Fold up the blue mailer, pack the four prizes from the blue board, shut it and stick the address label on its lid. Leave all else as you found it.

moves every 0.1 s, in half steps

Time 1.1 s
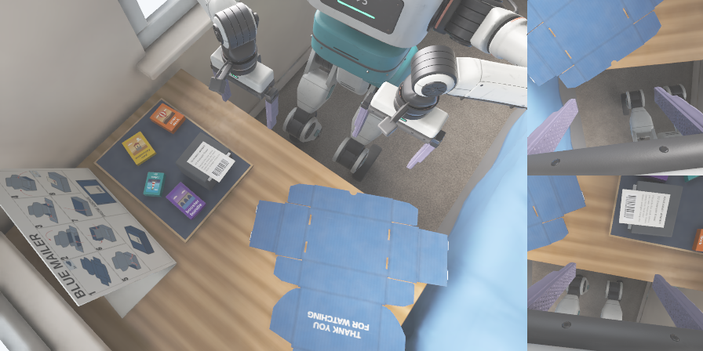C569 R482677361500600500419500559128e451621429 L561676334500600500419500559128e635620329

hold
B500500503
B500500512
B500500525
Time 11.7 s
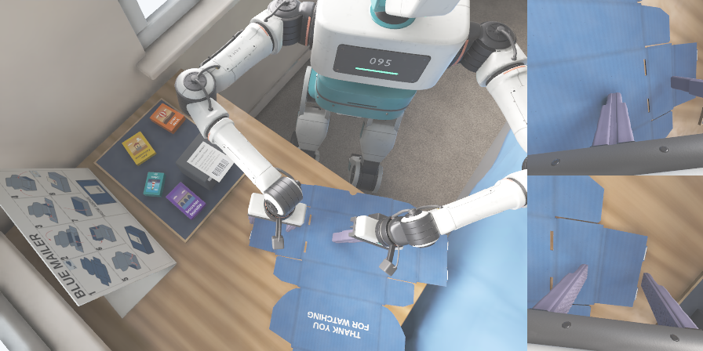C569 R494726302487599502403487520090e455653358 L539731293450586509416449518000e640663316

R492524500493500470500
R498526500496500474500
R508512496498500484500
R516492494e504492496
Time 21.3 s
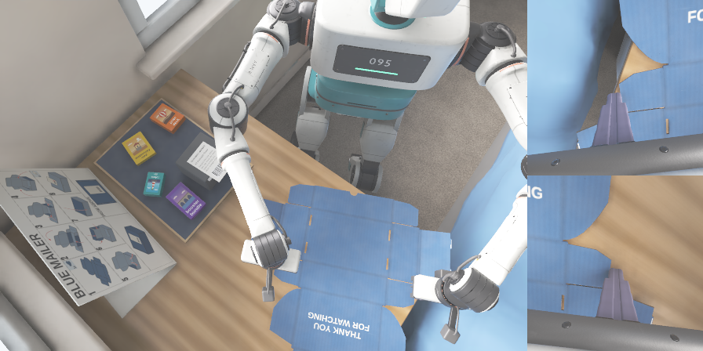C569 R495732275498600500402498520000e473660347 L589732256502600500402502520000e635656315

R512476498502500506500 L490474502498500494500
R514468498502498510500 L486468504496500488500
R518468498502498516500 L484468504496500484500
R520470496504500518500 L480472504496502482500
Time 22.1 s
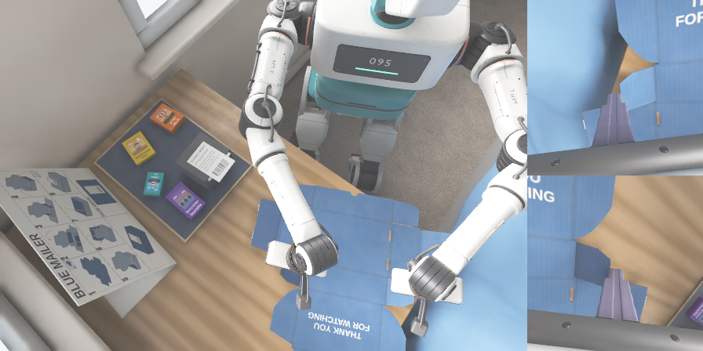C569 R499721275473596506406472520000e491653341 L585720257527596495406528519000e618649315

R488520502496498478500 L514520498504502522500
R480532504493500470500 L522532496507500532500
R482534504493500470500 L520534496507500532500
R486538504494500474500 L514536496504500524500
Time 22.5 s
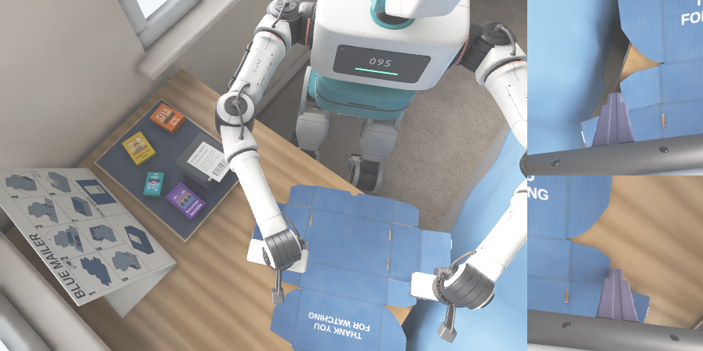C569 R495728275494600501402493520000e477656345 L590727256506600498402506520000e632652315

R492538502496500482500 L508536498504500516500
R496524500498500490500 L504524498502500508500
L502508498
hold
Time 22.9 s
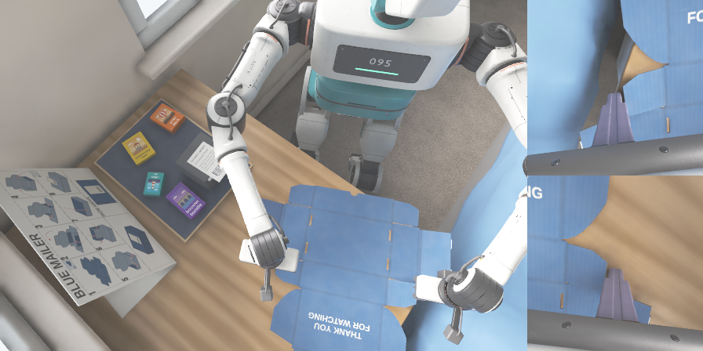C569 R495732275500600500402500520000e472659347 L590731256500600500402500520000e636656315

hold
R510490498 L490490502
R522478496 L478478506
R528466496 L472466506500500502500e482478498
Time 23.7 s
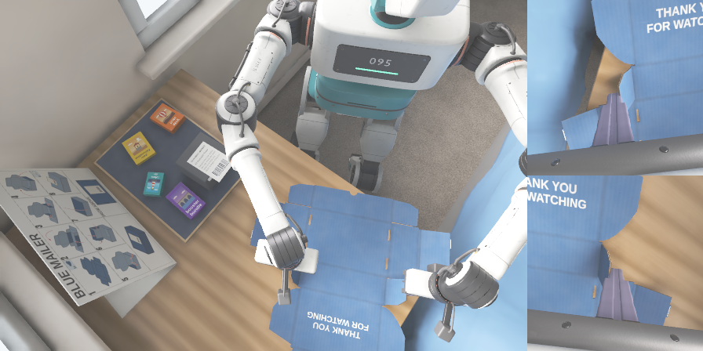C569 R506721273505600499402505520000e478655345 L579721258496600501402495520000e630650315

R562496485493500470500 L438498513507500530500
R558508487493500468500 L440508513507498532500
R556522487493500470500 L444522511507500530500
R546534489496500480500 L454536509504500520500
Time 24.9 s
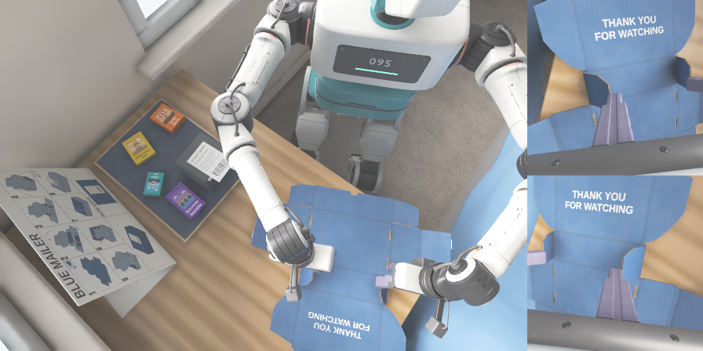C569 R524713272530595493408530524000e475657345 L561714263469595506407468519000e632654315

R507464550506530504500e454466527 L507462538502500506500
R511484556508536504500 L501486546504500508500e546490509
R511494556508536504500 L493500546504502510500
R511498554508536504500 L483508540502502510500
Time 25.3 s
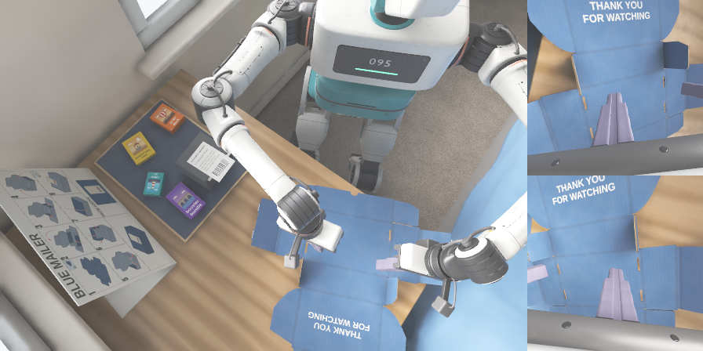C569 R526710283524596490415526546000e466651351 L561711272464593507409463519000e641651317

R513498554508536504500 L473516532502500510500
R513498554508536504500 L464516523502500508500
R515502552508536504500 L462516519502500508500
R519506552508534504500 L460518519502500508500
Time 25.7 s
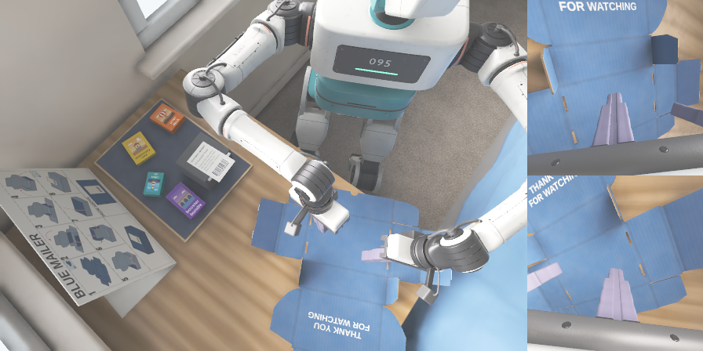C569 R529710297518598489433520571000e462648354 L552715278457590508412456518000e642654317

R521508550508534504500 L462518515502500508500
R523508550508536504500 L462520515502500508500
R525510550508536504500 L464522513502500508500
R525512550508536504500e510482498 L468526511502500506500
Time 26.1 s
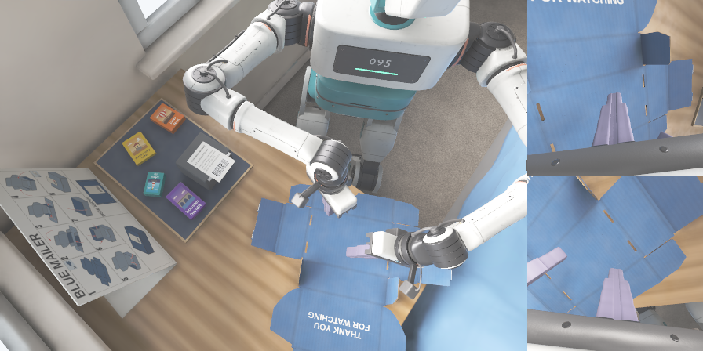C569 R534712308511599491454514588000e462645354 L544720281452587510415451517000e640658316

R525510548508536502500 L472528508500500504500
R525510550508536502500 L474530506
R525512550508536504500 L478532502
R523516548508536504500 L484530502
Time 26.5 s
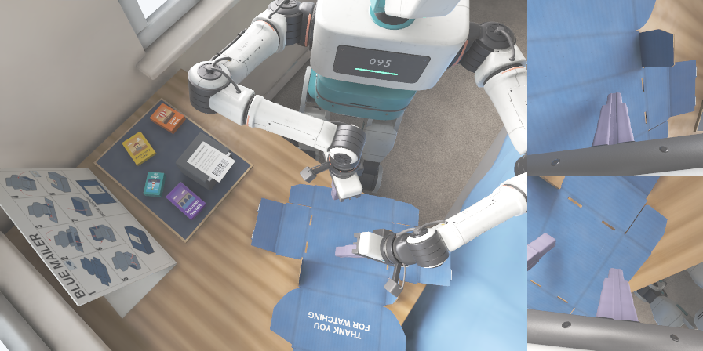C569 R539714318507600493477508597000e466641353 L539725282451587510415450518000e636662315

R523522546508536504500 L488528502
R523532542508536504500 L494522500
R523542538506536504500 L496520500
R521554536506536504500 L498520500
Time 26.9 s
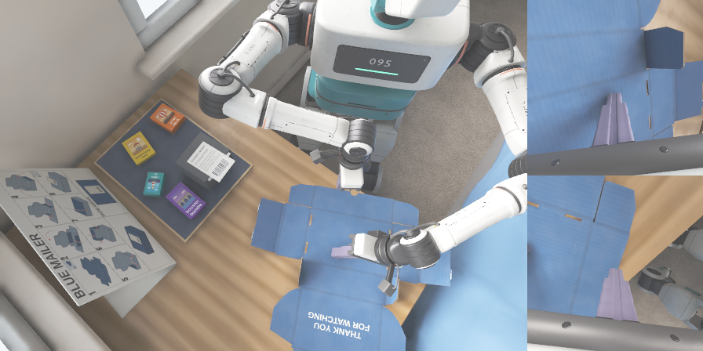C569 R544722328502600497508503600000e471642350 L537731282451587510415450518000e634664315

R519556532508532504500 L500522500
R510536518504520502500 L500522500
hold
hold
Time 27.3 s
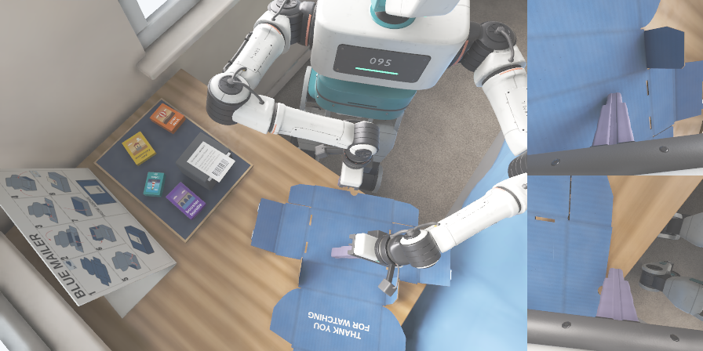C569 R546729332500600499520501598000e475644348 L537731282450586510416449518000e634665315

hold
R500500498502500500500
hold
R500506498
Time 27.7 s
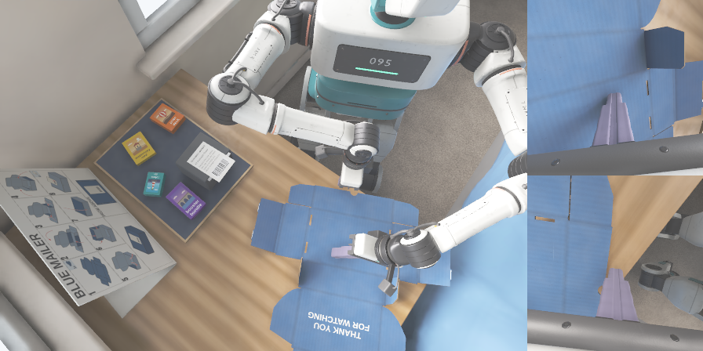C569 R546729332500600500520500598000e475645348 L537731282450586510416449518000e634665315

R498518498
R498522498
R500516498
R498510492e500498500
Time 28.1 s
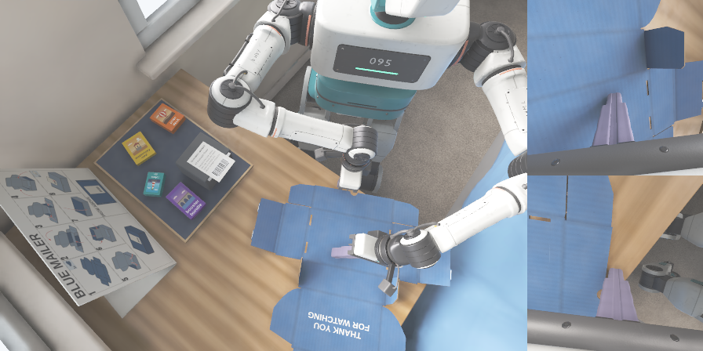C569 R546732332500600500520500598000e475646347 L537731282450586510416449518000e634665315

R496504486
R496494482502500500500
R498480488506498498500
R498470486510500498500
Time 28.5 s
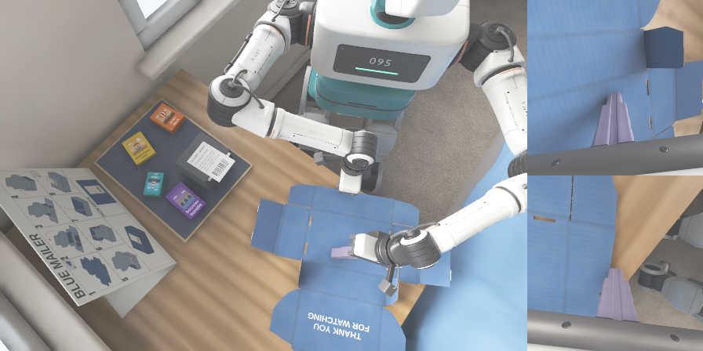C569 R545730330501600504519496598000e475646347 L537731282450586509416449518000e634665315

R498468484514500496500
R498468482516500496500
R496470478516500496500
R496472474516500496500
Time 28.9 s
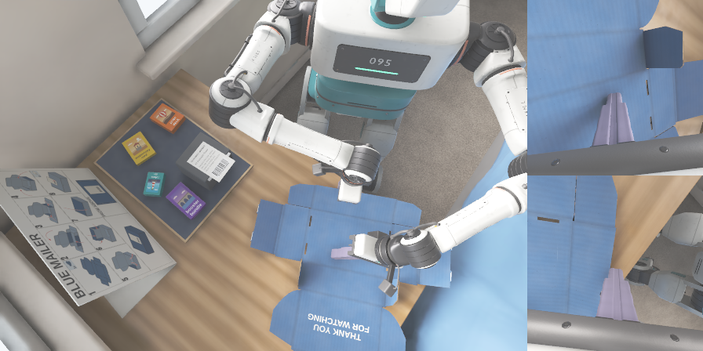C569 R545724328503598519519481596000e475647347 L537731282450586508416449518000e634665315

R495474470516500496500
R498486482
R502506502486502502500
R504522518474502504500
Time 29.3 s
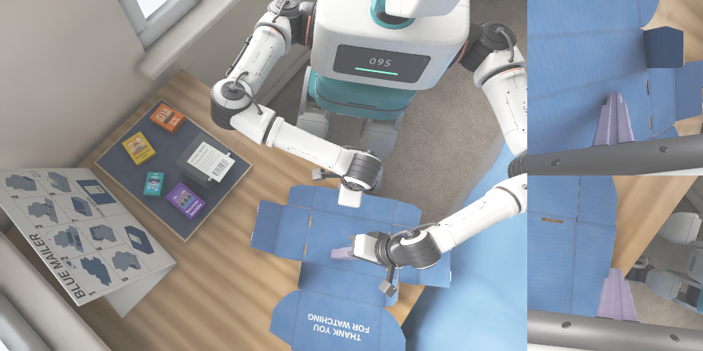C569 R545723327503598519520481596000e476647346 L537731282450586509416449518000e634665315

R504530522470500507500
R504536520474498504500
R502540512482500502500
R502532506490500502500
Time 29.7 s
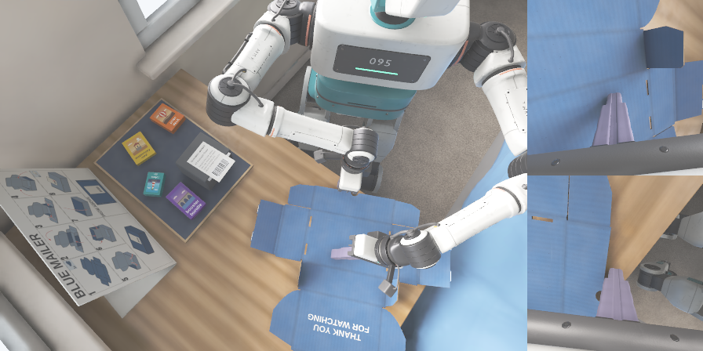C569 R546730331501600503520497598000e474645348 L537731282450586509416449518000e634665315

hold
R500504500
hold
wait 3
R498502498
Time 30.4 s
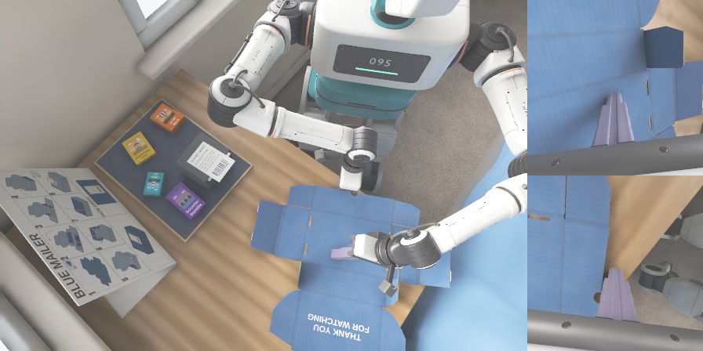C569 R546731331500600501519499598000e475646347 L537731282450586509416449518000e634665315

hold
hold
hold
R496498486498502500500
R494492474
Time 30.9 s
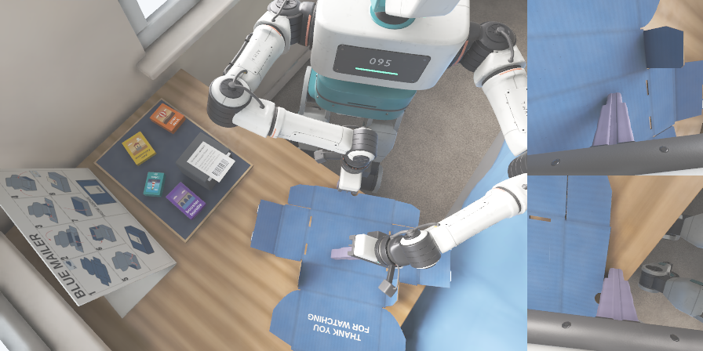C569 R545731330500600501520499598000e475646347 L537731282450586509416449518000e634665315

R496478474e502486502
R496466472e500480504
R493460462e498480506
R489458450
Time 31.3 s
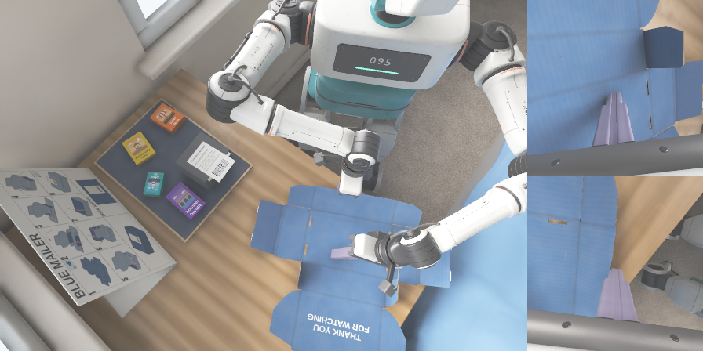C569 R545725326500600502520498598000e475643348 L537731281450586508416449518000e634665315

R487468436488500502500
R485482424476500504500
R483500422468500507500
R483512432464500507500
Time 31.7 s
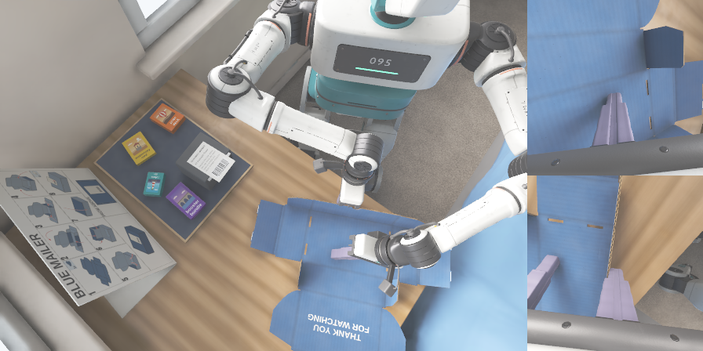C569 R542719312497599488520512597000e475639349 L537731281450586508416449518000e634665315

R485520442462500509500
R487528450466500509500
R489538458472500506500
R491544464480500504500
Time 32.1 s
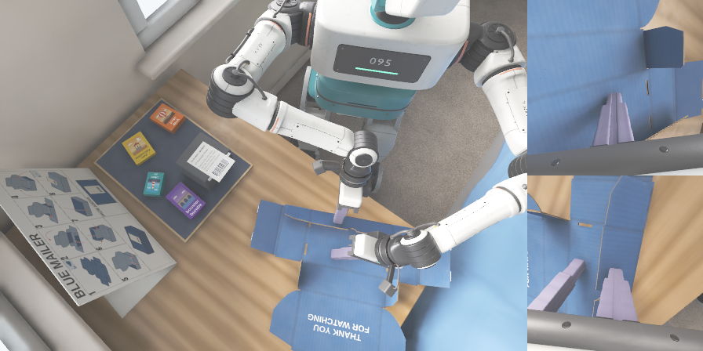C569 R540724302493593464519537591000e476639348 L537731281450586508416449518000e634665315

R494546472490500502500
R494552474e510520490
R494550478
R494548480
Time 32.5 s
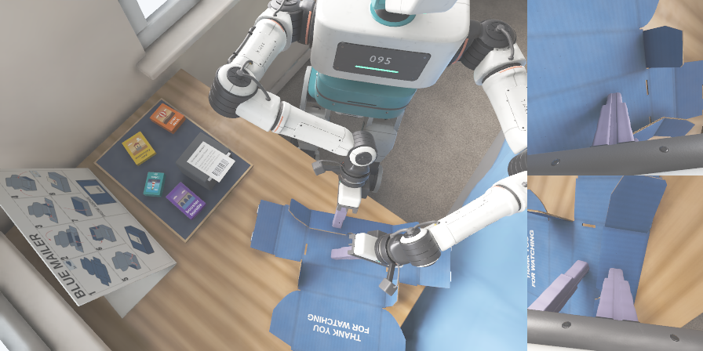C569 R540727301491590458518543589000e478640348 L537731281450586507416449518000e634665315

R494548482
hold
hold
R496532488
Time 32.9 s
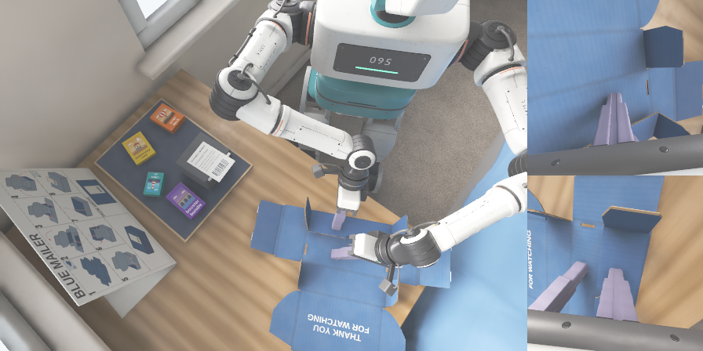C569 R539728300491591459518542589000e478641347 L537731281450586508416449518000e634665315

R498512494
R500490502504500500500
R502466516512500498500
R507448530522500494500
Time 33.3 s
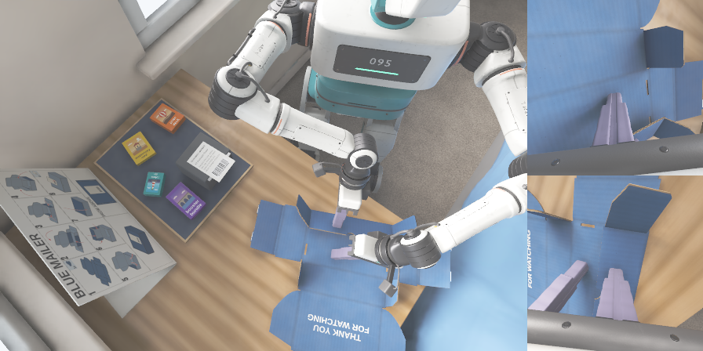C569 R540725302492593463519537591000e477639348 L537731281450586508416449518000e634665315

R507450540530500493500
R507456544534500491500
R503462538536500489500
R493466530534500489540
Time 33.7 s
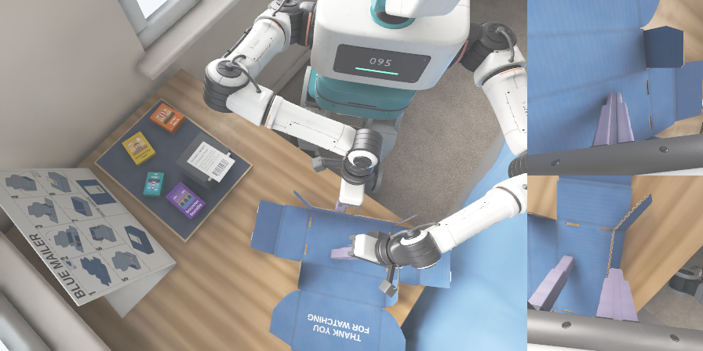C569 R541715310497599484520516597000e474637350 L537731281450586508416449518000e634665315

R472474520524500486540
R454482511512500482540
R464492505504500488540
R488500500502498496532
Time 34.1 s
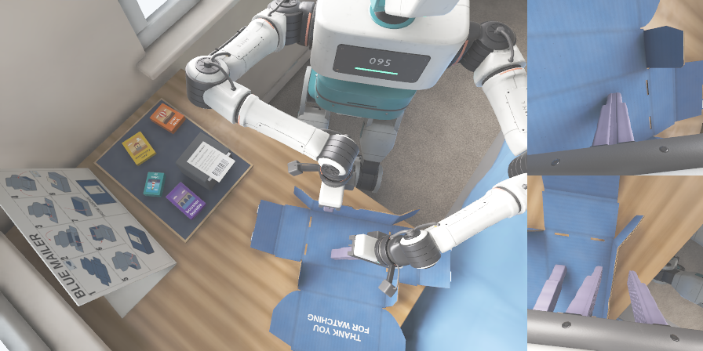C569 R533710314509600499521500598050e464639355 L537731281450586508416449518000e634665315

hold
R500502498500500500500
hold
hold
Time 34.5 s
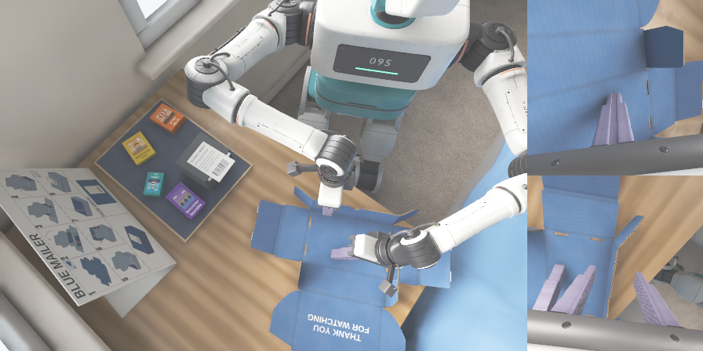C569 R533710314509600499520499598064e464640355 L537731281450586508416449518000e634665315

R498524496
R496546496
R496554496500502502500
R496550496498502502460
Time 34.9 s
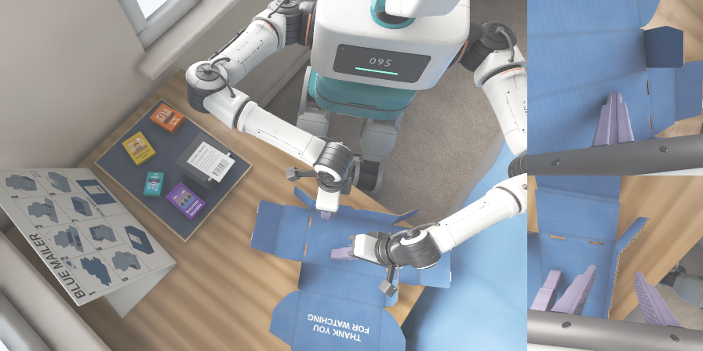C569 R533718313508600499521499598064e464643354 L537731281450586508416449518000e634665315

R496532492498500500460
R496512490500500500460
R498500488
R498500490 L504514508
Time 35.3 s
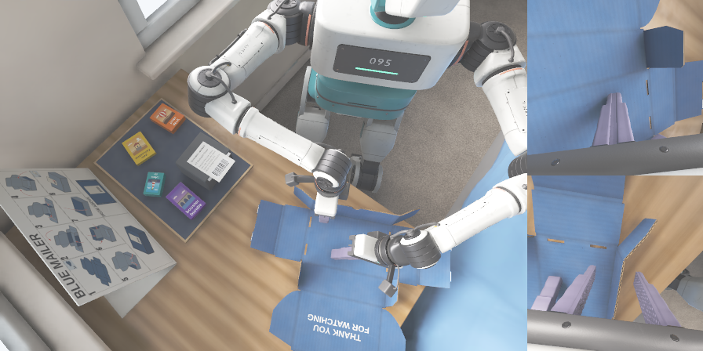C569 R532721311508600498521500598063e464645353 L537731281450586508416449518000e634665315

R498500494500500500460 L514480504e508478500
R500500498500500500460e500494502 L530442501502502494500
L548420505500502490500
L564426515498500484500
